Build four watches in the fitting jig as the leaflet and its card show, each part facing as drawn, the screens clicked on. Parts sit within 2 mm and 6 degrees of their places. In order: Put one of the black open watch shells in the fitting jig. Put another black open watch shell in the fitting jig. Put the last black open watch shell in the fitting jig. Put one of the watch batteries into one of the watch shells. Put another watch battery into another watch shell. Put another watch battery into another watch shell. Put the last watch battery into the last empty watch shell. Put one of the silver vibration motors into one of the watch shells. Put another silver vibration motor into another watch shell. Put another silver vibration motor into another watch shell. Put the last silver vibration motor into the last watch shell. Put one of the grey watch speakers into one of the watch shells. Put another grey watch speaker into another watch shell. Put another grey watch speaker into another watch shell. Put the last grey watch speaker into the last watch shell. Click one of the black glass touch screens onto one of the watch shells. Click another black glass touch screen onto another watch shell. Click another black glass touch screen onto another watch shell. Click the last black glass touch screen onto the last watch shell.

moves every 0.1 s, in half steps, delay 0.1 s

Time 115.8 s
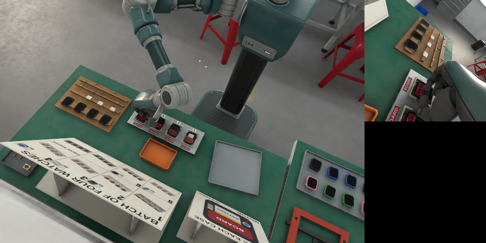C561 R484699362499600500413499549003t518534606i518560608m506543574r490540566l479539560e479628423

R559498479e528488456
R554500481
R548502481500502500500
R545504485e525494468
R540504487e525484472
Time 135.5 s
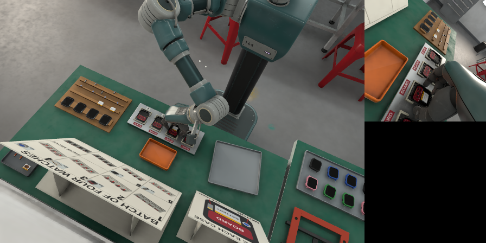C561 R508700351500600500410500544026t515518624i515575625m506543574r490540566l478539560e494621405

Rt500504500i500496500
Rt500504500i500496500
Rt500502500i500498500
Rt500506499i500494499m500500497r500500498l501500498
Rt500508498i500492498r500500497
Rt501510498i501490498m500500497r500500497l501500497
Rm500500497r500500497
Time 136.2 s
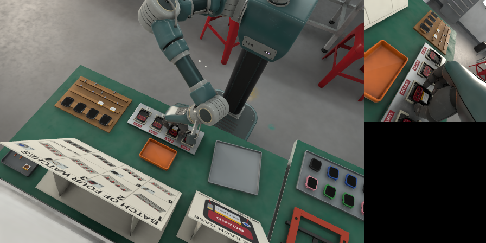C561 R508700351500600500410500544020t515522624i515571625m506544572r490540564l479539558e494621405

Rm500500497r500500497l501500497
Rt500509498m500500497r500500497
R504496501m500500497r500500497l500500498
R503488499m500500497r500501497l500500498
R503478499501498498500
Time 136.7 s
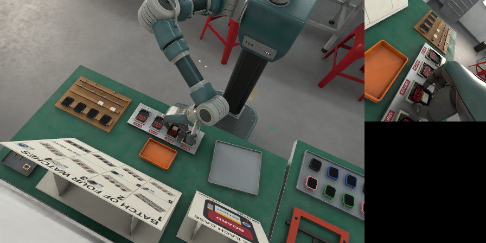C561 R509700351500600500410500544020t515523624i515571625m506544568r490540560l479539554e494621405

R499478502493498487500m500500497r500501498l500501498
R499486504486500479500
R496490505481500475500
R497492503479500475500m500501499r499501499l500501499
R497492503481500475500
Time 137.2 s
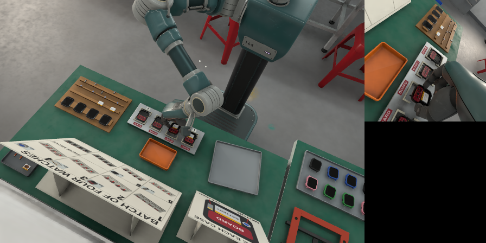C561 R508696351513599492411516543020t515523624i515571625m506544564r490541557l479540552e488620412

R499492504481500473500
R499492504481500473500t501509499r500501499l500501499
R497492503481500475500
R499494502488500486500
hold
